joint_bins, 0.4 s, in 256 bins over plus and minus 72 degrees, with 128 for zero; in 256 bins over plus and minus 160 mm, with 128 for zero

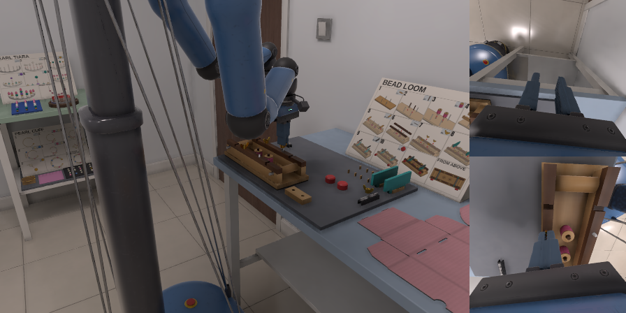R joints -37 8 99 0 -107 -66, 400 25 112, 0 0 -100, -98 -22 0, 2. L joints 17 29 70 0 -99 -111, 583 373 121, 0 0 -100, 100 -6 0, 29. Torso joints 747. Base. Camera -270 -829 515, 46 80 -39, 86 -51 -2

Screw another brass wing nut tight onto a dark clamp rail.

128 128 125 128 131 128 0 128 128 128 128 128 128 79 128 128 128 128
